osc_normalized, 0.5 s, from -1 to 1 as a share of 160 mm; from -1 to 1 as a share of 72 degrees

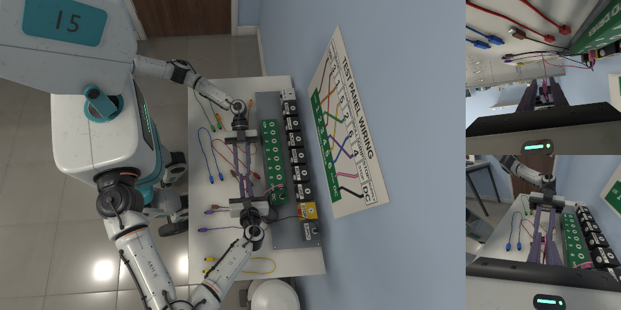R 409 -194 146, 18 85 -50, 98 -21 -1, 11. L 414 -166 120, -21 -94 -27, 98 -21 0, 33. Base. Camera 290 -431 1069, 10 34 -93, 96 -28 1

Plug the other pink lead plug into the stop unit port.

[0.296, -0.303, 0.017, -0.100, 0.103, -0.262, 1.00, 0.220, 0.581, 0.033, 0.176, -0.076, -0.016, 0.48, 0.000, 0.000, 0.000]
